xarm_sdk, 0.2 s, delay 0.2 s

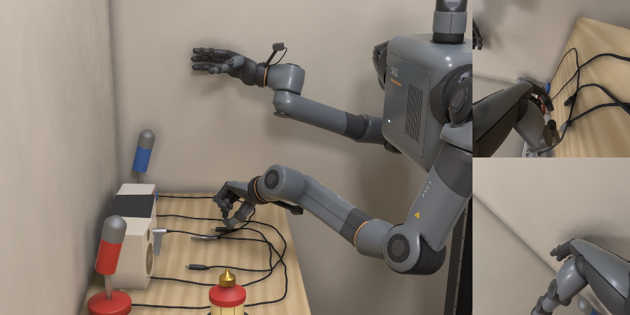R 494 -430 392, 97 24 3, 23 -96 16, 96, tips 17 -13 122, 29 106 124, 6 107 125, -18 107 121. L 484 -203 53, 61 -11 -79, -13 96 -23, 7, tips 17 -30 108, 25 -63 109, 6 -44 75, -13 -40 67. Camera 693 1315 735, -15 -93 -32, -99 16 0
right.set_servo_cartesian([494.3, -430.5, 392.2, 78.2, -80.5, 115.7])
right.set_gripper_position(850)
right.move_thumb(16.8, -12.7, 121.9)
right.move_index(29.1, 105.9, 123.5)
right.move_middle(5.6, 107.0, 124.6)
right.move_ring(-18.0, 106.8, 121.1)
left.set_servo_cartesian([484.5, -203.5, 52.8, -163.4, 35.0, -162.7])
left.set_gripper_position(62)
left.move_thumb(17.5, -29.9, 107.6)
left.move_index(25.4, -62.9, 108.7)
left.move_middle(5.6, -43.9, 75.0)
left.move_ring(-13.1, -40.2, 66.6)

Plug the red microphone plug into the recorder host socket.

right.set_servo_cartesian([494.3, -430.5, 392.1, 78.3, -80.4, 115.6])
left.set_servo_cartesian([494.9, -204.1, 45.5, -163.4, 34.9, -162.8])
left.set_gripper_position(64)
left.move_thumb(17.5, -29.7, 107.7)
left.move_index(25.3, -63.0, 108.6)
left.move_middle(5.6, -43.8, 75.4)
left.move_ring(-13.3, -40.2, 66.7)
